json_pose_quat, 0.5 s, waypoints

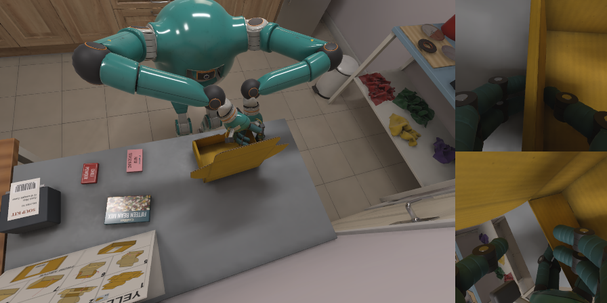R 539 66 138, 38 59 -71, -38 -59 -71, 44, tips 0 -32 146, 12 30 147, -12 30 147. L 512 101 30, 55 3 -84, 4 -100 -1, 12, tips 0 19 144, 12 -10 145, -12 -10 145. Base. Camera 810 -226 798, -35 26 -90, 31 94 15
{"right": {"position": [0.539, 0.066, 0.138], "rotation": [0.367, -0.886, 0.262, -0.108], "gripper": 0.044, "thumb": [0.000, -0.032, 0.146], "index": [0.012, 0.030, 0.147], "middle": [-0.012, 0.030, 0.147]}, "left": {"position": [0.512, 0.101, 0.030], "rotation": [0.012, -0.958, -0.018, -0.285], "gripper": 0.012, "thumb": [0.000, 0.019, 0.144], "index": [0.012, -0.010, 0.145], "middle": [-0.012, -0.010, 0.145]}, "base": [0.000, 0.000, 0.000]}

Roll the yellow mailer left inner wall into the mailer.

{"right": {"position": [0.555, 0.120, 0.120], "rotation": [0.402, -0.871, 0.260, -0.116]}, "left": {"position": [0.513, 0.101, 0.028], "rotation": [0.011, -0.958, -0.019, -0.285], "gripper": 0.000, "thumb": [0.000, 0.007, 0.139], "index": [0.012, -0.003, 0.142], "middle": [-0.012, -0.002, 0.142]}}
